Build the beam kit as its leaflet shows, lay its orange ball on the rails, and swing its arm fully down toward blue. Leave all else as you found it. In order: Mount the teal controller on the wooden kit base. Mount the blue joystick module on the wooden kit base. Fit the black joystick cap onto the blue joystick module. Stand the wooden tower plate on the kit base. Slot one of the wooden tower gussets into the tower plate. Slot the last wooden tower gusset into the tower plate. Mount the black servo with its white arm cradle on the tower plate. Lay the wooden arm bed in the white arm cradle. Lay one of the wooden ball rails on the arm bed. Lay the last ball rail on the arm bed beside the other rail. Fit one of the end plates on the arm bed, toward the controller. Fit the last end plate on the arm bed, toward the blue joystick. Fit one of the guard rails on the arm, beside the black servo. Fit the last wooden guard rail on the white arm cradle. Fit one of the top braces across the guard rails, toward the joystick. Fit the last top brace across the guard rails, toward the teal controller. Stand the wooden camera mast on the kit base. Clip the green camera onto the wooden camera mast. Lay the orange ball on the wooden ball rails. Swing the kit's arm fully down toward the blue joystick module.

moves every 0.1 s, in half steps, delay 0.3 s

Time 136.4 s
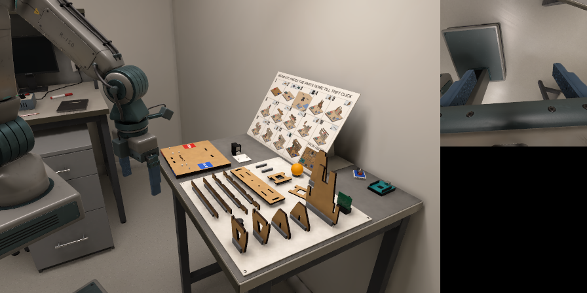C525 R451592395501600500574500432110e382481412

hold
B496500500
B485500500
B470500500
B455500499
B444500499
B437500499
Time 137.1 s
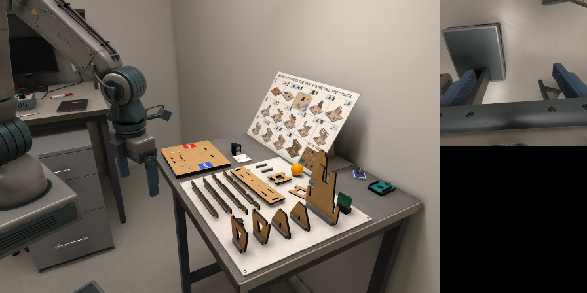C525 R447592392500600500574500432110e378481408

B436500499
B438500499
B446500499
B456500500
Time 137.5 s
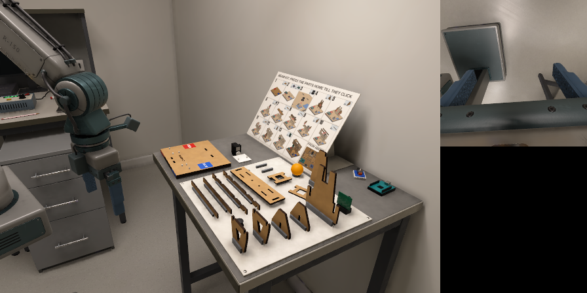C525 R431592374501600500573500432110e362481390

B470500500
B486500500
B497500497
B501500490
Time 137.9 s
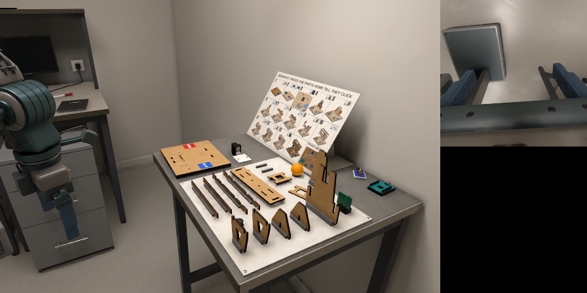C525 R418592360501600500573500432110e350481376

B501500481
B500500471
R500500498 B500500463
B500500455
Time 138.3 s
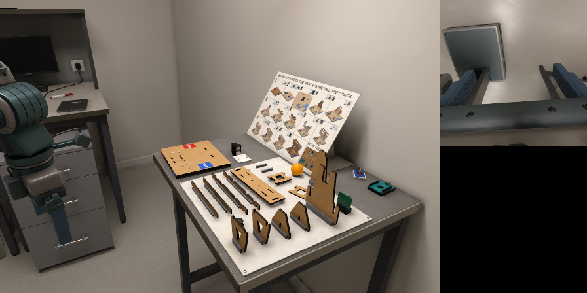C525 R417592357501600500572500430110e349481375

B500500448
B500500441
B500500435
B500500429
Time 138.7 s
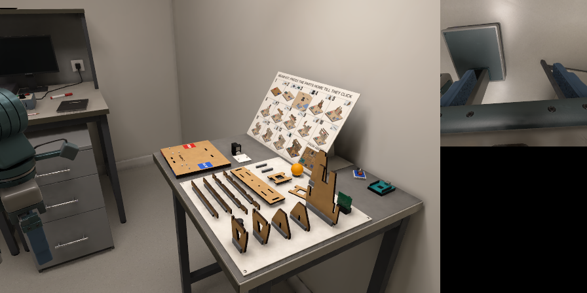C525 R415592345501600500563500422110e349481371

B500500424
R499500498 B500500419
B500500416
B500500413
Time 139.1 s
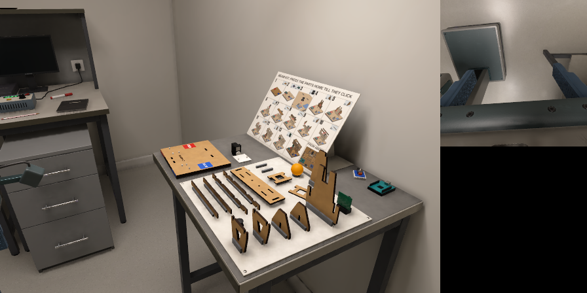C525 R408592327501600500547500412110e348481365

B500500410
B500500408
B500500408
B500500409
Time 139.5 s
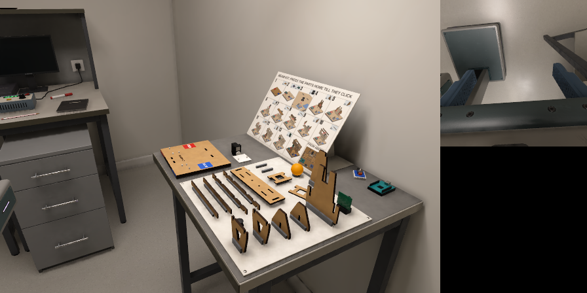C525 R394592306500600500525500403110e346481357

B500500410
B500500412
B500500415
B500500419
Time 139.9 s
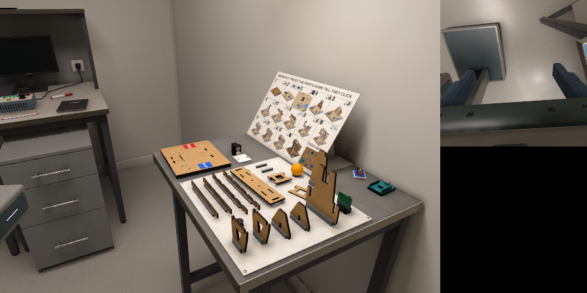C525 R375592288500600500500500400110e341481350

B500500423
B500500428
B500500434
R502500500 B500500441
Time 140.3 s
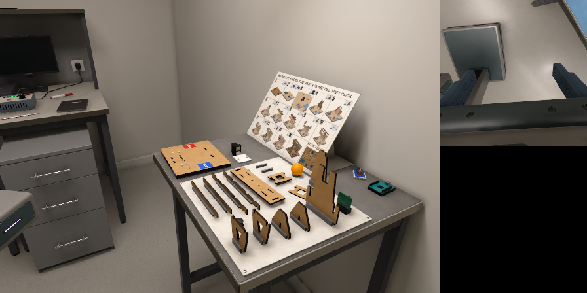C525 R354592277500600500477500403110e335481345

B500500448
B500500456
B500500464
B500500472
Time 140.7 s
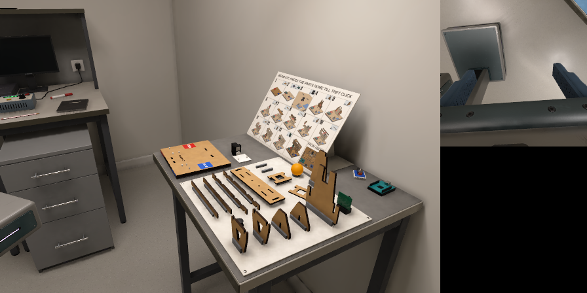C525 R338592272500600499461500408110e330481342

B500500480
R502500500 B500500489
B501500498
B507500508
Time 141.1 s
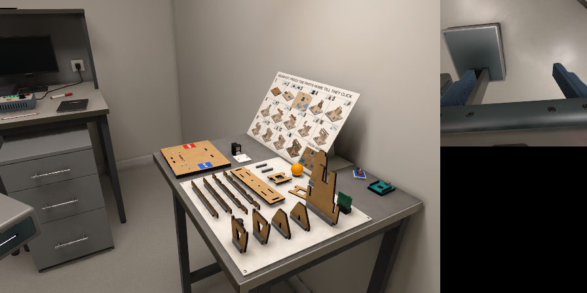C525 R329592270500600499453500412110e327481340

B516500520
B526501532
R504500499 B534501543
R504500501 B543502552
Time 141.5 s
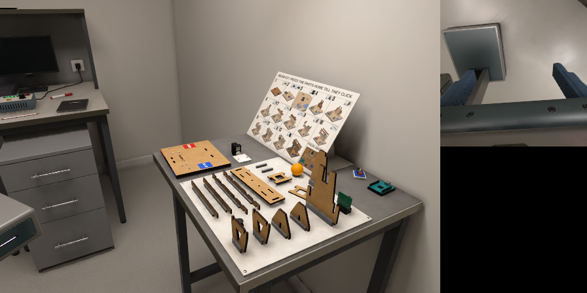C525 R332592269500600499454500411110e330481339

B550503560
B557504568
B562504573
B567505577
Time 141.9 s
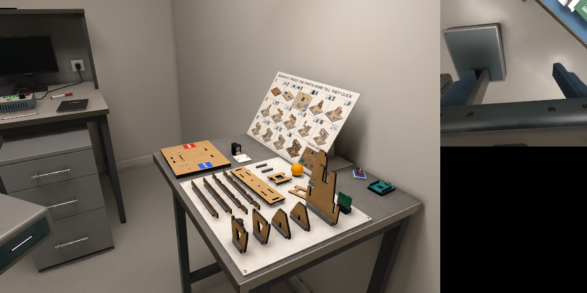C525 R362592266500600499467500406110e349481335

R502500500 B570505583
B573506586
B573506586
B573506586
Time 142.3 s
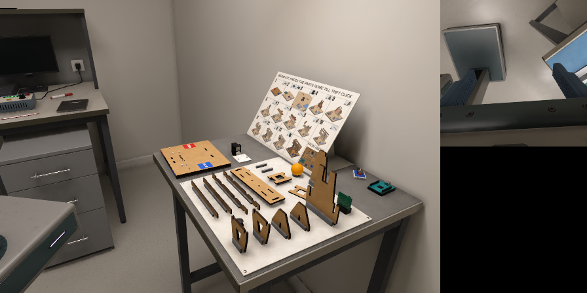C525 R408592268500600500488500401110e381481333

B571506584
B569506581
B565505576
B560504568
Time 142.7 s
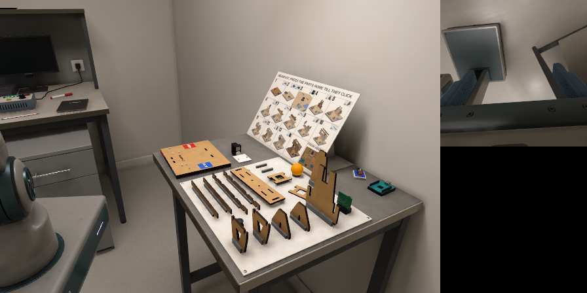C525 R458592283500600500512500401110e415481339

B554504561
B547503555
B539502546
B531502534
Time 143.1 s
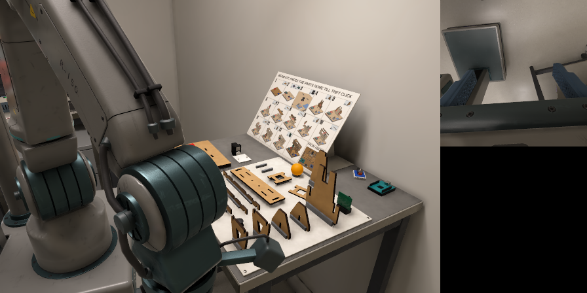C525 R496592304500600500532500405110e443481351

R497498497 B522501524
B512501513
R497500497
R497500497
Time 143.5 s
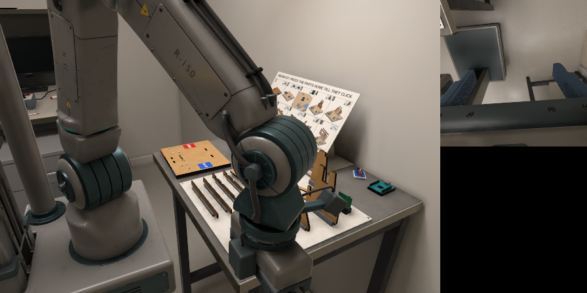C525 R514592319500600500543500409110e457481359

hold
hold
R501484502500500500460 B500500500
R503466505500500498460
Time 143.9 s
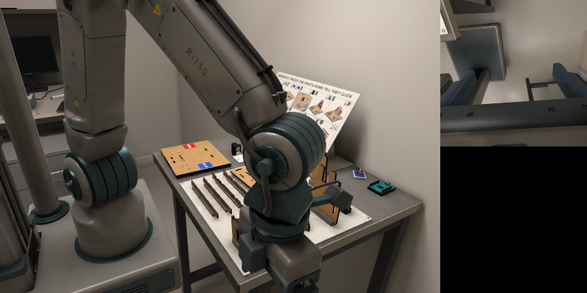C525 R515592319501600500543500410110e457481360

R517452523501500496471
R533452545503498497500
R553468572503498497500
R565486590503498495500
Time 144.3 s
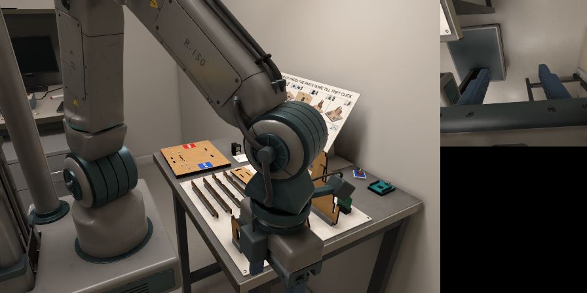C525 R516587321502600500543499409070e455480362

R571498599503500495500
R572500602503500495500
R572502602503498495500
R572500602504498493500
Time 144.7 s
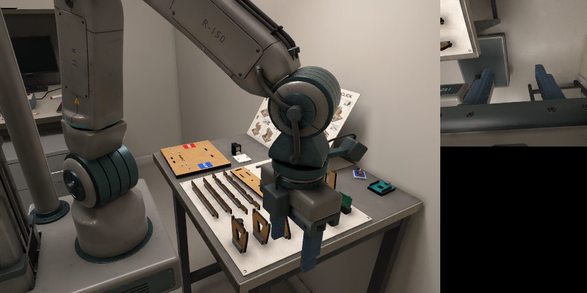C525 R526582335505600502544500410060e454479365

R572500602504498493500
R572500602504498493500
R572500602504498493500
R573500600504500493500
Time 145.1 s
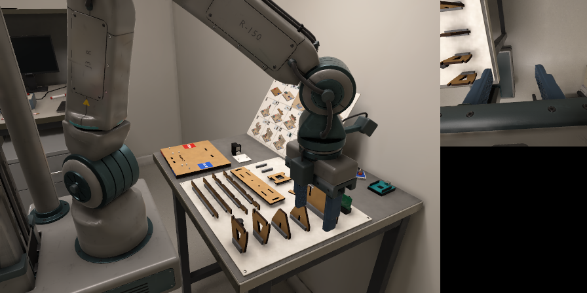C525 R542582358509600504544500410060e462481367

R573502600503500495500
R575504600503498495500
R577506599504498493500
R578510595504498493500e567532514
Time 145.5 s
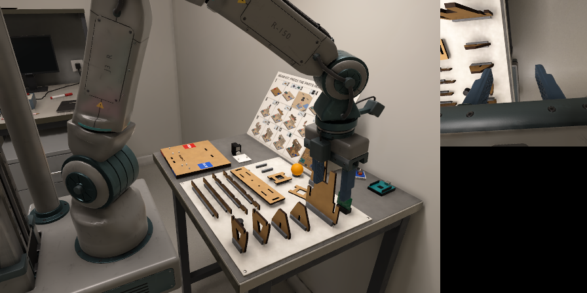C525 R557582378513599506545500410060e472484369

R581514591504500493500e572538515
R584518588504500493500
R586522586504498493500
R587526584504498493500
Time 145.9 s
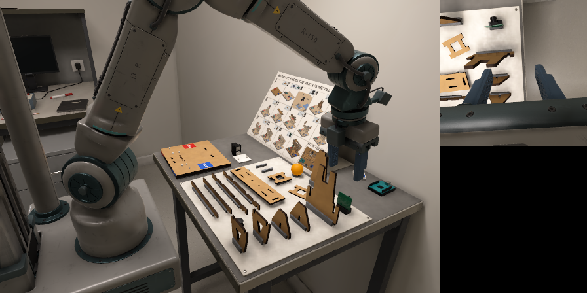C525 R573584397516598509546500411060e486490372

R590530579504498493500
R591532577504498493500
R591538575504500493500
R590544571504500493500
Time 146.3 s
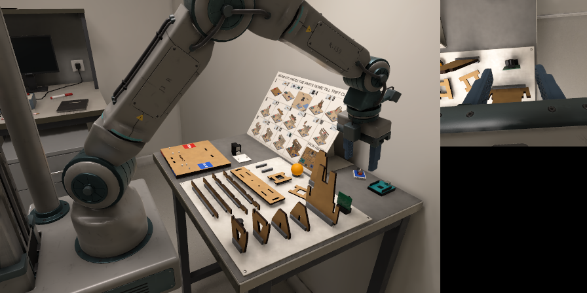C525 R590589414520597511547500411060e501501379

R582556563502500492500
R571564554502498492500
R558568543
R548566530503498495500
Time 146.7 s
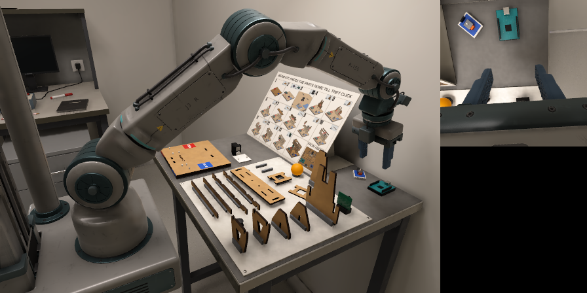C525 R608598429524596513547501412060e515518389

R535560519
R525552514501500494500
R516542510501500496500
R511530505
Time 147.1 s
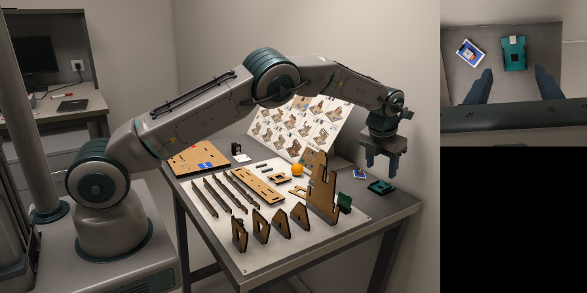C525 R618611436527595515548501412060e523534394

R506516501
hold
hold
hold
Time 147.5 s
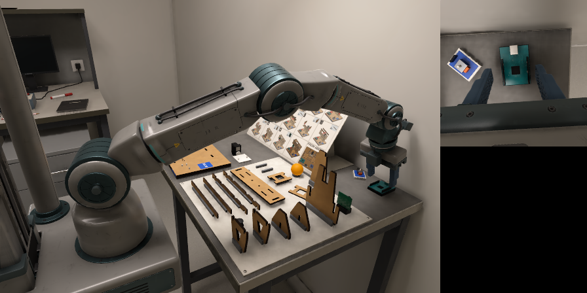C525 R620618437528595515548500412060e525539396

hold
R502512500
R506522501
R510532502
R512528503
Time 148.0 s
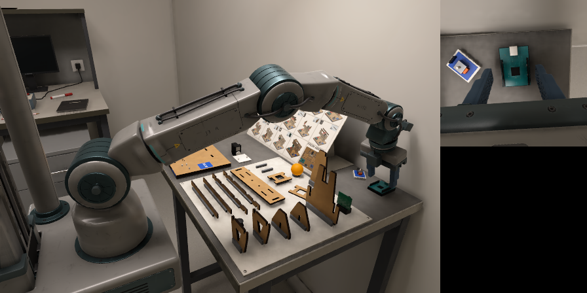C525 R620618437528595516548500412060e525540396

R508524502
R506516501
R502510500
hold
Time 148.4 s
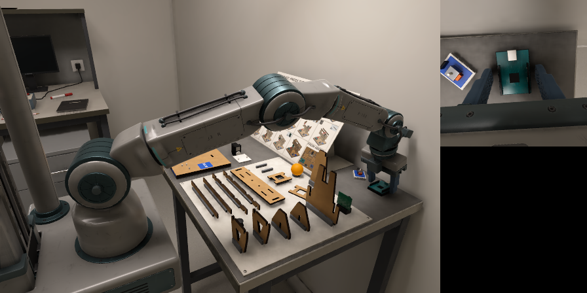C525 R622624438528595515548500412060e527545397

hold
R500500500500498498460
R500500500500498498460
R500500502500500500460
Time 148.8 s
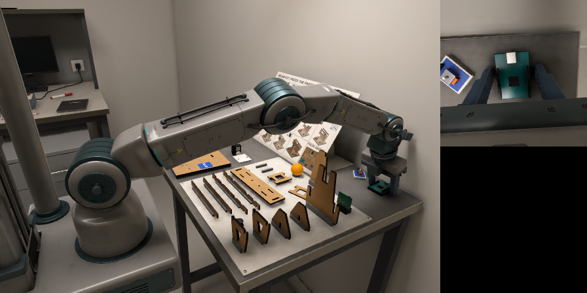C525 R622625438528595515548500412060e527546397

R500500500500500500490
R500500500500500500490
R500500500500500500490
R500498500
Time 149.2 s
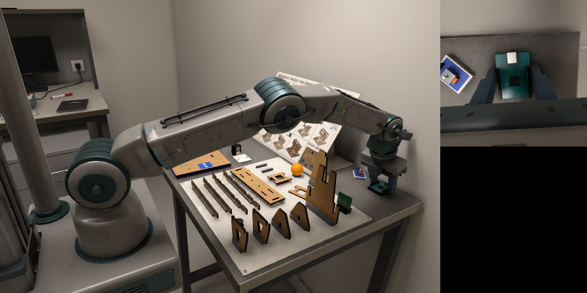C525 R622625438529594516548500412047e527546397

R494484499500498500500
R489466493500494500500
R483440492500490500500
R478424489500484500500
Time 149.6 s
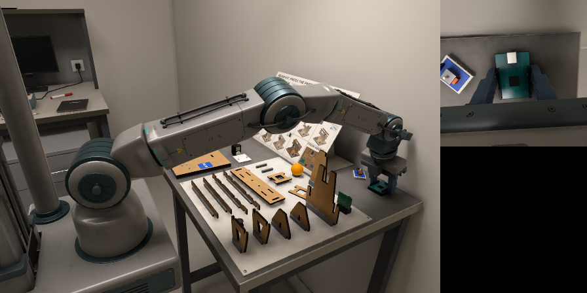C525 R622625438529595516549500413047e527545397

R471406485500480500500
R465394483500478502500
R456392485500476502500
R445398491500476502500
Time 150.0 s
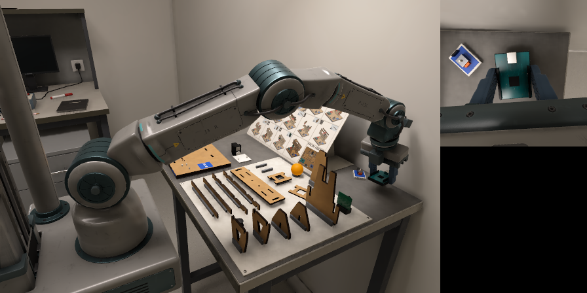C525 R618610436527594519557500418047e523533392

R425412495500476500500
R409426503500476500500
R394450512500476502500e435420464
R389470519500476502500e435430470
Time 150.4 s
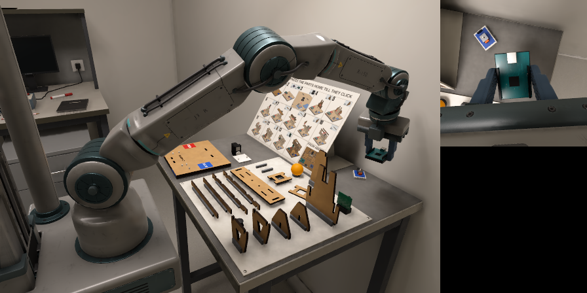C525 R607590434524594522570499428047e514516386

R383488524500476502500
R382496527501476502500
R382502529501476502500
R384506530500476502500
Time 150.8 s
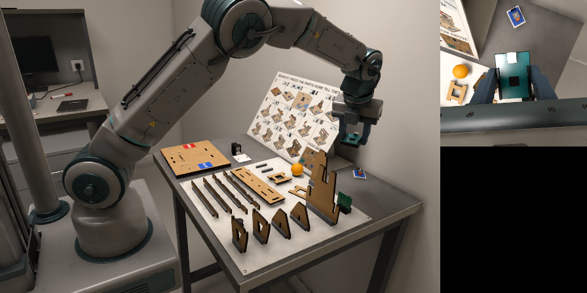C525 R585583437520595526581499441047e501501380

R385508534500476500500
R385512541500476500500
R389514543500476502500
R390518546500476502500
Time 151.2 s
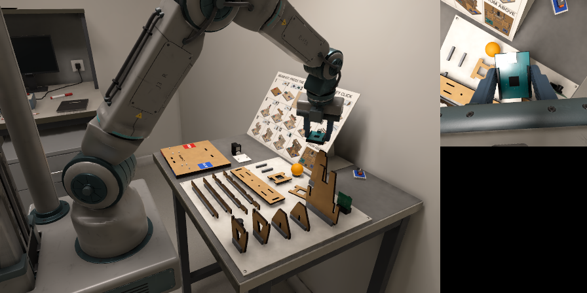C525 R562584443515595529589499455047e489492379

R394520549500476500500
R395524551500474500500
R397526554501474502500
R398528556501476502500
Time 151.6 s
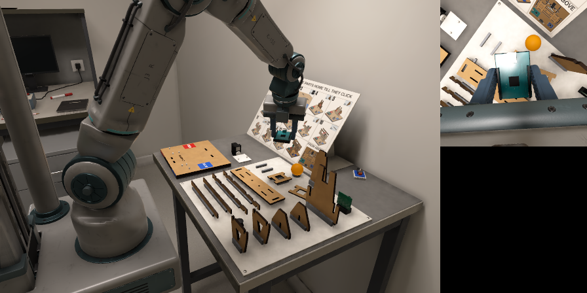C525 R540587452510595531596499470047e480487380

R398528558500476500500
R398528558500476500500
R398528558500476500500
R398528556500476500500
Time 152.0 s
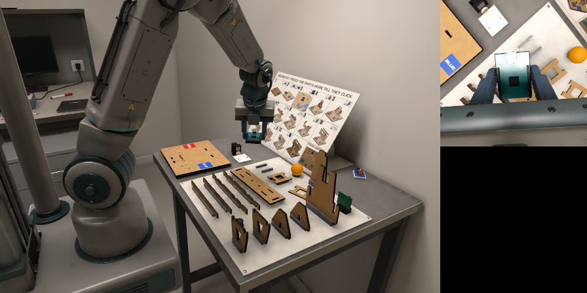C525 R519593463504595532599500487047e477486385

R398528556500476500500
R398530556500476502500
R400530556501476502500
R400530556502476500500
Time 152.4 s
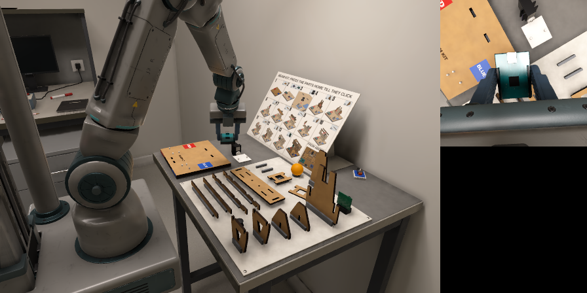C525 R498599475499595532600499504047e476487393

R400528556500476500500
R401528554500476500500
R405526551500478500500
R415524547502480500500
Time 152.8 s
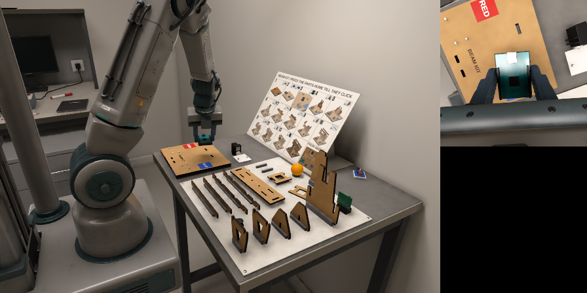C525 R478605486493595532598500521047e476490404

R424520542500482500500
R436520536500484500500
R450522527500488500500
R465526518502490500500
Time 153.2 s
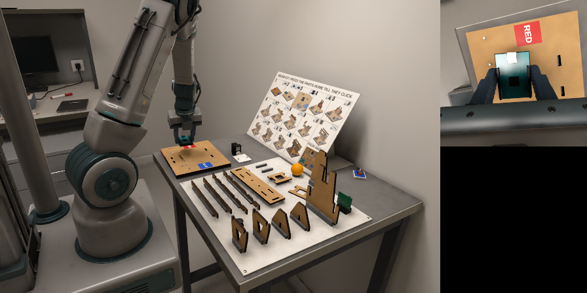C525 R461610496489595530594500535047e473494415

R484524508
R495522503
R500512500500500500500
hold
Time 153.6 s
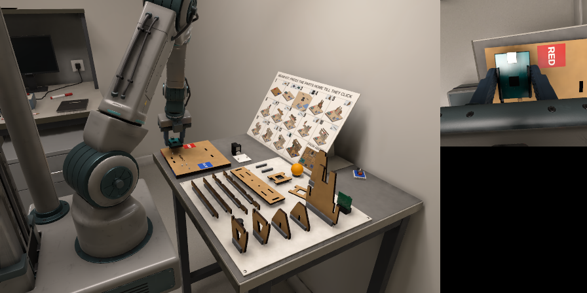C525 R453615501486594530591500541047e472497422

R500500498
R500500498
hold
R500502500
R500506502499500498500
